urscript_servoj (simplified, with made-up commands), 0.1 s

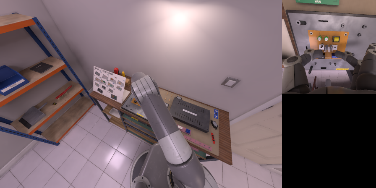R joints -61 58 -22 77 6 59 108, 505 477 936, 0 -3 -100, 1 -100 3, 34, tips 0 -30 158, 30 122 159, 0 27 161, -30 124 157. Torso joints 880. Base. Head 28 52. Camera 6 192 1742, 54 29 -79, 47 -88 0
servoj([-1.0645, 1.0136, -0.3797, 1.3372, 0.1081, 1.0364, 1.8832])
rq_move(198)
set_thumb([0.000, -0.030, 0.158])
set_index([0.030, 0.122, 0.159])
set_middle([0.000, 0.027, 0.161])
set_ring([-0.030, 0.124, 0.157])
set_torso([0.880])
set_base([0.000, 0.000, 0.0000])
set_head([0.4877, 0.9068])

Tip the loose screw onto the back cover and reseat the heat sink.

servoj([-1.0639, 1.0137, -0.3787, 1.3364, 0.1059, 1.0374, 1.8791])
rq_move(197)
set_index([0.030, 0.126, 0.156])
set_middle([0.000, 0.028, 0.160])
set_ring([-0.030, 0.124, 0.158])
set_base([0.000, 0.000, 0.0002])
set_head([0.4853, 0.9066])
